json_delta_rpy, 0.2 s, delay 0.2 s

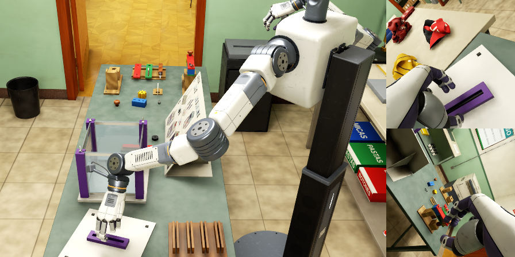R 429 -380 424, 42 -10 -90, 52 84 15, 22, tips 15 28 124, 24 65 125, 6 66 125, -10 41 66, -21 39 59. L 265 746 60, 1 0 -100, 47 -88 0, 48, tips 15 -15 124, 24 -78 125, 7 -78 125, -10 -40 67, -22 -39 59. Base. Camera -586 1365 1134, 54 -64 -54, -75 -66 5

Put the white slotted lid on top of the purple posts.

{"left": {"position": {"x": -0.4, "y": -1.2, "z": -14.8}}}
